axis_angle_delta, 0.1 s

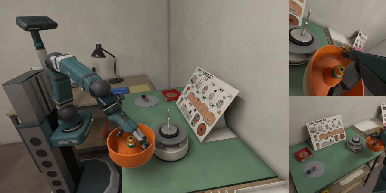R 467 -396 148, 0 0 -100, 70 -72 1, 96, tips 13 -24 114, 21 129 107, 5 124 112. Camera 519 -873 575, 3 90 -44, 99 -7 -8

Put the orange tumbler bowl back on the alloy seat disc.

position: -0.5 3.8 4.0; rotation: 0.05 0.10 0.99 2.5; thumb: 1.1 -3.4 -3.7; index: 0.1 0.7 -0.5; middle: -0.4 3.2 -2.7
